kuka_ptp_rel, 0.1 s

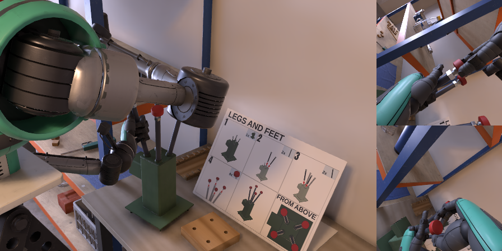R joints 67 16 -84 109 27 -90 64, 422 78 394, 14 -15 -98, 93 35 8, 23, tips 12 27 124, 24 67 125, 6 64 124, -10 42 57, -22 41 51. L joints -1 -1 -39 78 75 63 29, 481 48 319, 94 -26 22, -29 -95 11, 0, tips 63 -98 77, 23 -44 57, 5 -45 53, -13 -44 54, -28 -41 62. Torso joints 438. Base. Camera -284 -741 897, 66 58 -48, 66 -75 1

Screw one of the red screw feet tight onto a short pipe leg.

R: PTP_REL {A1 -0.47, A2 -0.52, A3 0.41, A4 -0.25, A5 -0.54, A6 -1.65, A7 1.82}
R: GRIP(25.8)
R: SET_thumb({thumb_x -0.7, thumb_y -1.4, thumb_z 0.0})
L: PTP_REL {A1 0.03, A2 -0.07, A3 -0.04, A4 -0.08, A5 -0.05, A6 0.06, A7 -0.03}
